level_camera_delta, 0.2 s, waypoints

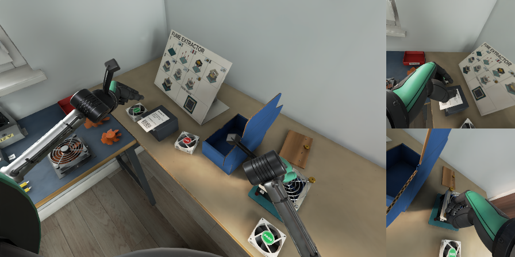R 215 525 259, 0 100 0, 81 0 58, 0, tips 15 42 122, 23 55 124, 6 53 123, -10 41 57, -22 41 52. L -189 404 507, 56 64 52, 68 0 -74, 8, tips 15 -31 124, 15 -63 125, 7 -44 75, -10 -40 66, -21 -39 60. Base. Head 15 48. Camera 650, 0 75 66, 100 0 0

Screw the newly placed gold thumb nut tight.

R502492499500454500500t501506498i499497499m500498499r500501500l500500500 L501499500500500500501t500501500i500501500m500500500r500500499l500500499 B500500500 E499500
